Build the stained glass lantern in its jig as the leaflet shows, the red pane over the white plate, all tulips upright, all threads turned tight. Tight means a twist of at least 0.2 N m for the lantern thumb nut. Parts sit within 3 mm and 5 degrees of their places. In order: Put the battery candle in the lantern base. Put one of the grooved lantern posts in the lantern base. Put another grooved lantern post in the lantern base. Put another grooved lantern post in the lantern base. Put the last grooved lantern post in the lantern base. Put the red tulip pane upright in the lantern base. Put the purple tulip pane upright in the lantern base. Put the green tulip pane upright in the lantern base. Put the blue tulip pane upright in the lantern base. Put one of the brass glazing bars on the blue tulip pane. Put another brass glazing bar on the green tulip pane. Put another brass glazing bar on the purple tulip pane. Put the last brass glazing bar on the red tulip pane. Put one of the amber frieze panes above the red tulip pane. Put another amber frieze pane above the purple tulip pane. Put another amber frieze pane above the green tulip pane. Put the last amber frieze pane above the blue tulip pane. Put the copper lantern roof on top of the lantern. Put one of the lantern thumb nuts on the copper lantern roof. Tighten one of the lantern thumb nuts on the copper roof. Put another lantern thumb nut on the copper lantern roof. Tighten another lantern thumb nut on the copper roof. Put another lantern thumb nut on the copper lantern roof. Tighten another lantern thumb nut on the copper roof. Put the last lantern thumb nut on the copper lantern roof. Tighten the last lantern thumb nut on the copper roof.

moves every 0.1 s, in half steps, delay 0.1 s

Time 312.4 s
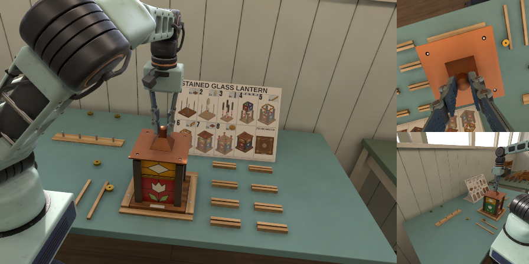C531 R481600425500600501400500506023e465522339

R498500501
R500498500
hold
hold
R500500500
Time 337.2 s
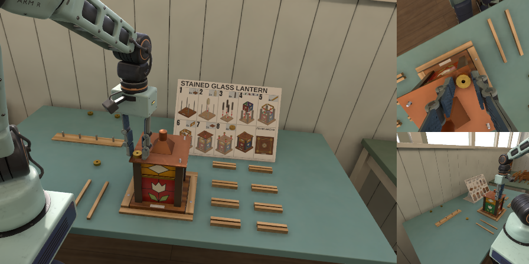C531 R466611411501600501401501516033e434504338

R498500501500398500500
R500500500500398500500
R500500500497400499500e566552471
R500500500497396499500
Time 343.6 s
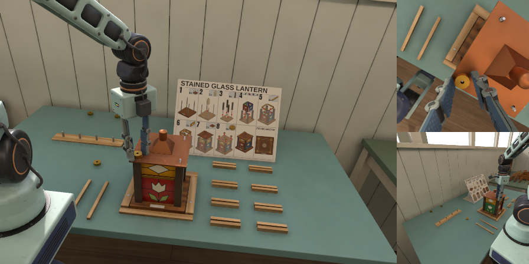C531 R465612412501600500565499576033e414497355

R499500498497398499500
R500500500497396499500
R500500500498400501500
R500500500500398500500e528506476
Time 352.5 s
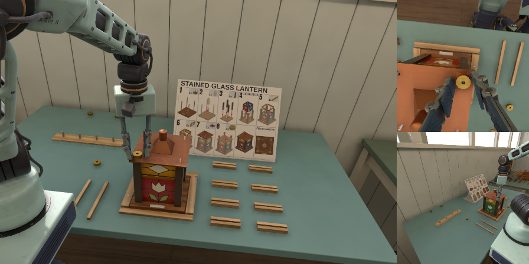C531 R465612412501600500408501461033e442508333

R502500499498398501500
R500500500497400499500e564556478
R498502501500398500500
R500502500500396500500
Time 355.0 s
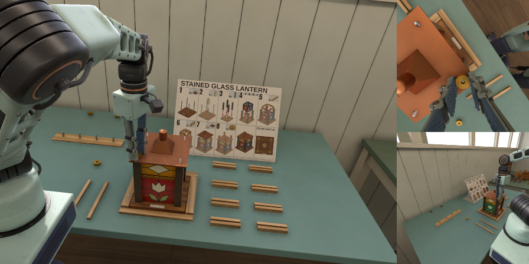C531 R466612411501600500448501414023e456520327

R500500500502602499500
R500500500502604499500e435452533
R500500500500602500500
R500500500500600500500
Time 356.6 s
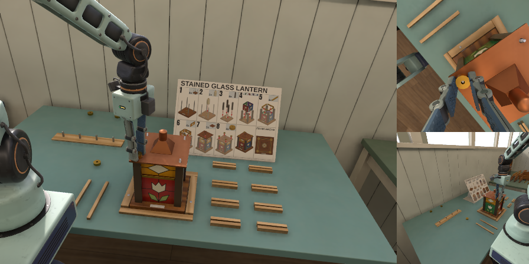C531 R465612411501600499549500587023e415497355

R500500500502602499500
R500500500502604499500
R500500500504602499500
R500500500504604499500
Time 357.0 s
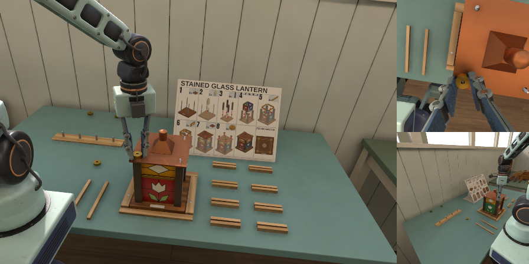C531 R465612411501600499596500528023e413496358

R500500500502582499500
R500500500500540500500
hold
hold
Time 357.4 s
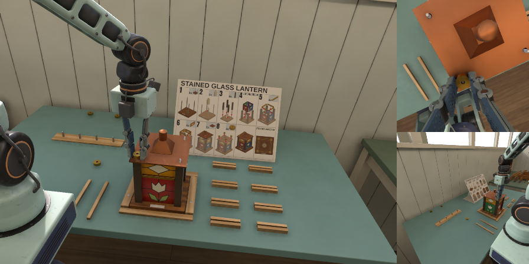C531 R465612411501600500596499474024e412496358

R500500500500502500514
hold
hold
hold
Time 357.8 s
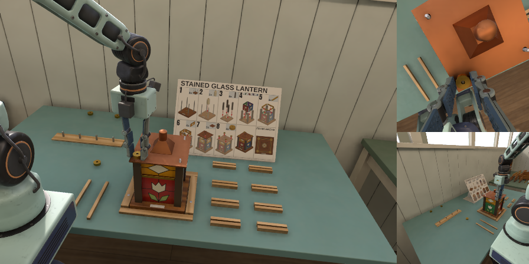C531 R465612411501600500596499473034e412496358

hold
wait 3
Re494498508
hold
Re489500512
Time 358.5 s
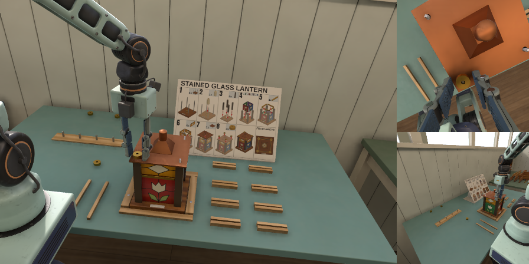C531 R465612412501600500596499473038e411496358

hold
Re491500510
hold
Re493498509
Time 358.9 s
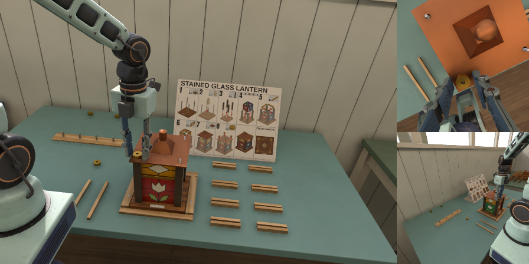C531 R465612412501600500596499473038e409496360

hold
Re493500509
R500500500
hold
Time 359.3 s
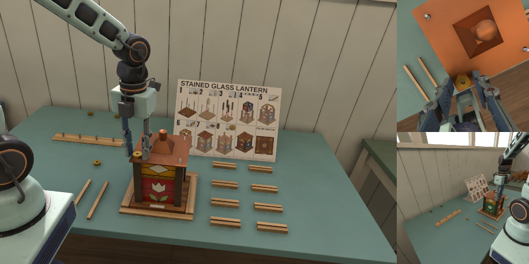C531 R465613412501600500596499473038e408496362

Re493500509
hold
hold
Re493500509
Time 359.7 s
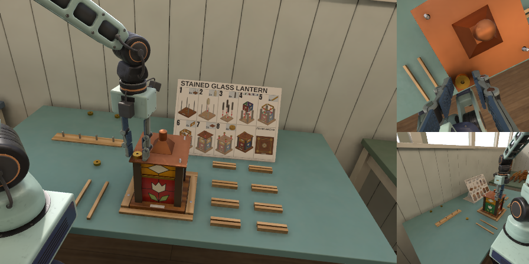C531 R465612411501600500596499472038e407496364

hold
Re493500509
hold
Re493500509
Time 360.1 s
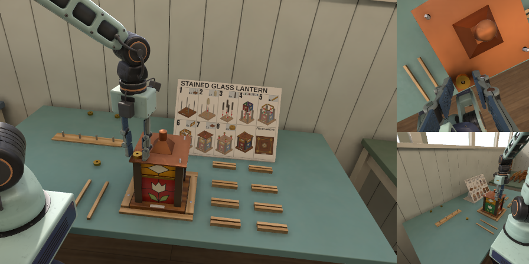C531 R465613412501600500596499473038e406496365

R500500500
Re491500511
hold
Re489502512
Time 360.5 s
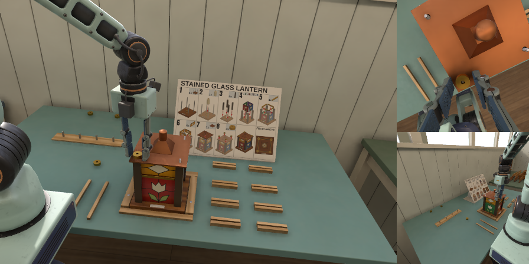C531 R465612411501600500596499473038e404496367

R500498500
R500490500e485500512
R498480501e478500510
R498466501e470502506
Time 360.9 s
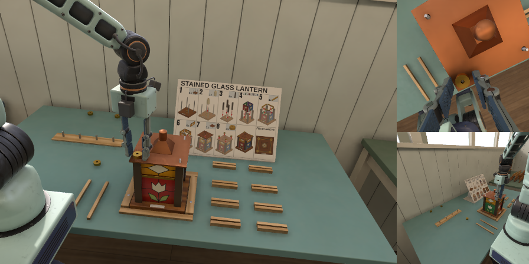C531 R465612412501600500596499473038e402496369

R495456504500498500500e467504503
R489452512500492500500e465506504
R479462520498484501516e467506507
R469478532498476501500
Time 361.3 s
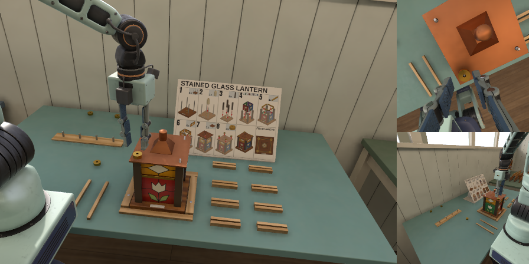C531 R464603413501600501597499475038e394497371

R459498542498472501500
R453510548500468500500e492500501
R450520551501466502500e501500502
R448530552501464502500e516498499
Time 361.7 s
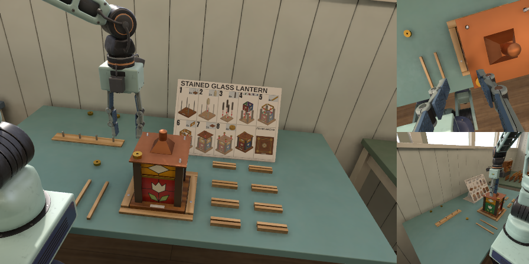C531 R455601421501600500600499496054e390498371

R450538551501464502500
R450548551501464502500
R448562552501464502500
R450570551500464500500
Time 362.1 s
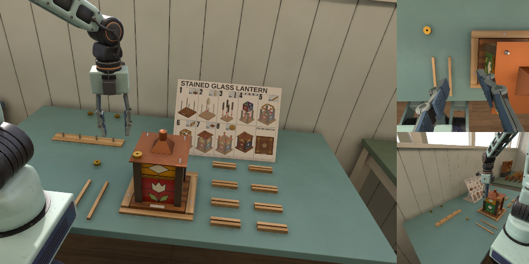C531 R444609432501600499597500523054e398497371

R450574551503464501500
R447578556503464501500
R447578554503466501500
R446578552503466501500
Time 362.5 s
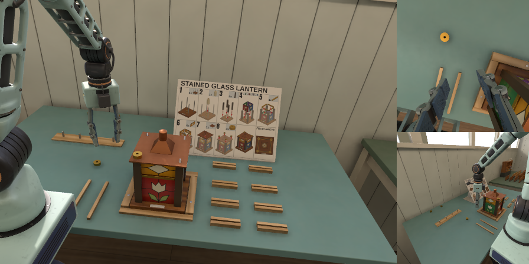C531 R433625444501600499587500549054e430500376

R451574549503466501500
R458564544502470499500e512534583
R467552534502476499500e494524568
R479534524502482499500
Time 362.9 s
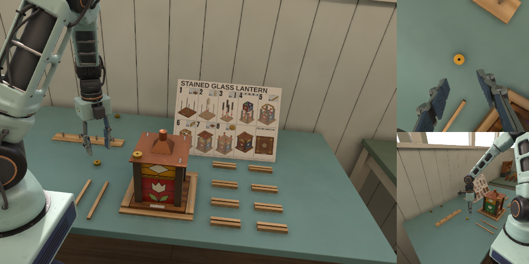C531 R422642454500600499572501569054e441509395

R490520514502490499500
R496510506
hold
hold
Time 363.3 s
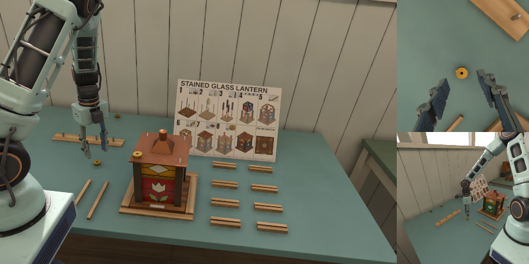C531 R418647458501600499566500575054e441513403

hold
hold
R500506500501496502500
R498514501501492502500
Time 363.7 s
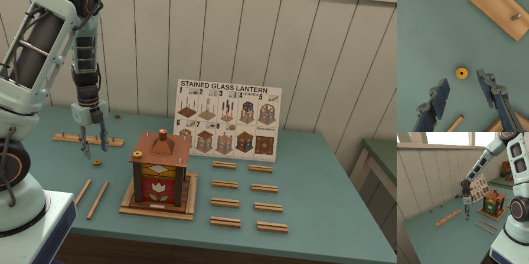C531 R418647458500600500566500576054e440512402

R498526501500492500500
R497534499500492500500
R497538499500494500500e488512527
R500532500e476508527
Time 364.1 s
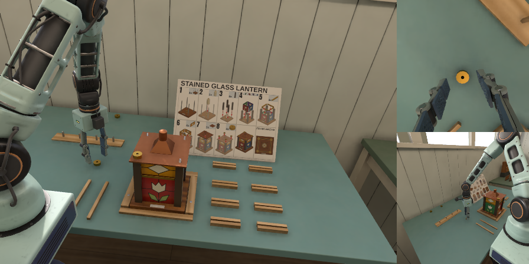C531 R418653458499600500561500580054e442515406

R498522501e479504520
R500514500e487502513
Re494502506
R500502500
